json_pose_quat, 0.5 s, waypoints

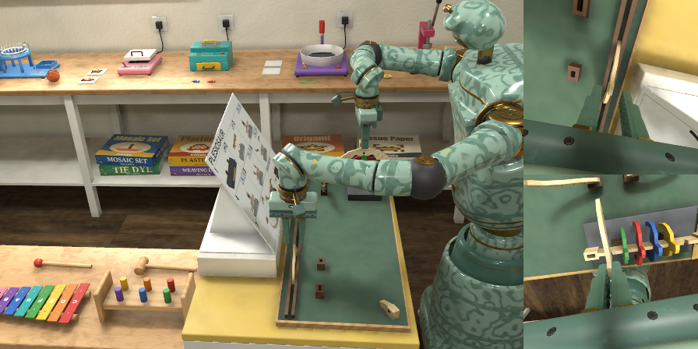R 433 25 174, 0 0 -100, 10 -100 0, 5. L 615 408 105, 0 0 -100, 100 0 0, 24. Base. Camera 516 1536 927, 13 -86 -49, -99 -12 -5
{"right": {"position": [0.433, 0.025, 0.174], "rotation": [0.001, -0.999, -0.048, 0.000], "gripper": 0.005}, "left": {"position": [0.615, 0.408, 0.105], "rotation": [0.002, -0.706, -0.708, -0.001], "gripper": 0.024}, "base": [0.000, 0.000, 0.000]}

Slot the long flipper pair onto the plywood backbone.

{"right": {"position": [0.430, 0.025, 0.145], "rotation": [0.000, -1.000, -0.011, 0.000], "gripper": 0.000}, "left": {"position": [0.615, 0.409, 0.105]}}
